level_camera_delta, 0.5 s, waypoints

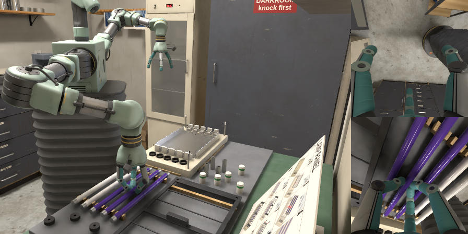R -125 473 746, 0 100 0, -87 -1 49, 8, tips 0 -18 146, 2 7 145, -8 7 142. L -87 218 1677, 0 100 0, 10 0 -99, 142, tips 0 82 147, 71 -41 147, -71 -41 147. Base. Camera 1359, 1 30 95, 100 -2 0

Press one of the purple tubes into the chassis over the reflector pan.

R510448527500500501519t500530481i470477467m526483476 L500500500 B500500500
